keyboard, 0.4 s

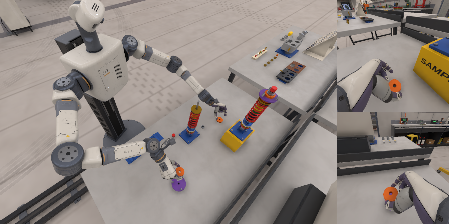R 78 822 234, 56 82 12, 21 0 -98, 28, tips 15 17 124, 16 74 126, 6 45 64, -10 42 57, -22 42 52. L 421 938 673, 25 82 -51, -90 0 -44, 41, tips 15 -8 125, 15 -85 125, 7 -44 74, -10 -40 66, -21 -39 60. Base. Camera 987, 2 80 60, 100 -3 0

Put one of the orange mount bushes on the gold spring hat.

R> d19 r66 w80 q6 x15
